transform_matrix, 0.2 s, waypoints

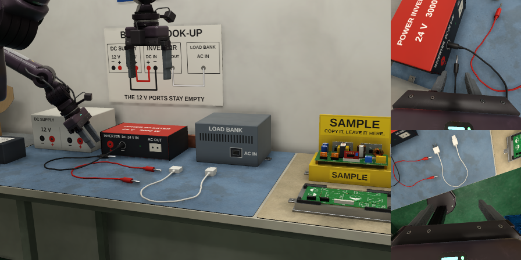R 416 -297 344, 0 0 -100, 0 -100 0, 110. L 598 150 66, 36 -38 -85, -88 -44 -17, 44. Base. Camera -481 -1103 468, 78 58 -23, 59 -81 -4
right matrix: 1.000 0.000 -0.002 0.416 0.000 -1.000 0.001 -0.297 -0.002 -0.001 -1.000 0.344; gripper: 0.110
left matrix: 0.308 -0.881 0.358 0.598 -0.813 -0.439 -0.383 0.150 0.495 -0.173 -0.852 0.066; gripper: 0.044
base: 0.000 0.000 0.000

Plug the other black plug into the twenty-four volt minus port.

right matrix: 1.000 0.000 -0.002 0.417 0.000 -1.000 0.002 -0.297 -0.002 -0.002 -1.000 0.344
left matrix: 0.303 -0.883 0.358 0.608 -0.819 -0.433 -0.377 0.138 0.488 -0.179 -0.854 0.049; gripper: 0.025
